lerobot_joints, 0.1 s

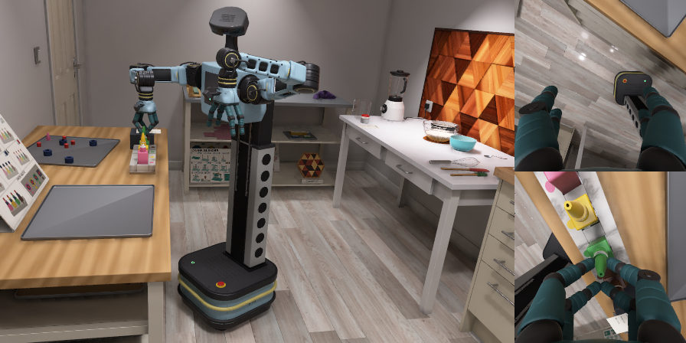R joints 83 52 -81 125 88 -95 128, 379 -151 975, 0 0 -100, 58 -82 0, 12, tips 18 -13 131, 19 15 131, -19 7 128, -19 -6 128. L joints 1 108 15 105 112 -100 110, 388 420 1123, 0 0 -100, 0 -100 0, 112, tips 19 66 131, 19 -66 131, -19 -66 131, -19 66 131. Torso joints 702. Base. Camera 1268 1558 1482, -64 -70 -33, -75 65 7
{"right_j1.pos": 82.7, "right_j2.pos": 51.9, "right_j3.pos": -81.2, "right_j4.pos": 125.3, "right_j5.pos": 88.0, "right_j6.pos": -94.9, "right_j7.pos": 127.6, "right_grip.pos": 11, "right_thumb_x.pos": 18.2, "right_thumb_y.pos": -13.3, "right_thumb_z.pos": 130.8, "right_index_x.pos": 18.6, "right_index_y.pos": 15.2, "right_index_z.pos": 130.9, "right_middle_x.pos": -18.6, "right_middle_y.pos": 7.4, "right_middle_z.pos": 127.8, "right_ring_x.pos": -18.6, "right_ring_y.pos": -5.8, "right_ring_z.pos": 127.5, "left_j1.pos": 0.6, "left_j2.pos": 108.4, "left_j3.pos": 15.2, "left_j4.pos": 105.2, "left_j5.pos": 112.2, "left_j6.pos": -99.6, "left_j7.pos": 109.5, "left_grip.pos": 100, "left_thumb_x.pos": 18.6, "left_thumb_y.pos": 66.1, "left_thumb_z.pos": 131.1, "left_index_x.pos": 18.6, "left_index_y.pos": -66.1, "left_index_z.pos": 131.0, "left_middle_x.pos": -18.6, "left_middle_y.pos": -66.1, "left_middle_z.pos": 131.0, "left_ring_x.pos": -18.6, "left_ring_y.pos": 66.1, "left_ring_z.pos": 131.0, "t1.pos": 701.7, "forward.pos": 0.0, "left.pos": 0.0, "turn_left.pos": 0.0}

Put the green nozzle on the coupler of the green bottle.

{"right_j1.pos": 81.8, "right_j2.pos": 51.9, "right_j3.pos": -81.8, "right_j4.pos": 125.4, "right_j5.pos": 86.7, "right_j6.pos": -94.1, "right_j7.pos": 127.6, "right_grip.pos": 0, "right_thumb_x.pos": 18.2, "right_thumb_y.pos": -4.8, "right_thumb_z.pos": 127.8, "right_index_x.pos": 18.6, "right_index_y.pos": 1.4, "right_index_z.pos": 125.8, "right_middle_x.pos": -18.6, "right_middle_y.pos": 4.3, "right_middle_z.pos": 126.6, "right_ring_x.pos": -18.6, "right_ring_y.pos": -2.3, "right_ring_z.pos": 125.9, "left_j1.pos": 0.6, "left_j2.pos": 108.3, "left_j3.pos": 15.2, "left_j4.pos": 105.3, "left_j5.pos": 112.2, "left_j6.pos": -99.6, "left_j7.pos": 109.6, "left_grip.pos": 100, "left_thumb_x.pos": 18.6, "left_thumb_y.pos": 66.1, "left_thumb_z.pos": 131.1, "left_index_x.pos": 18.6, "left_index_y.pos": -66.1, "left_index_z.pos": 131.0, "left_middle_x.pos": -18.6, "left_middle_y.pos": -66.1, "left_middle_z.pos": 131.0, "left_ring_x.pos": -18.6, "left_ring_y.pos": 66.1, "left_ring_z.pos": 131.0, "t1.pos": 701.7, "forward.pos": 0.1, "left.pos": -0.3, "turn_left.pos": 0.0}
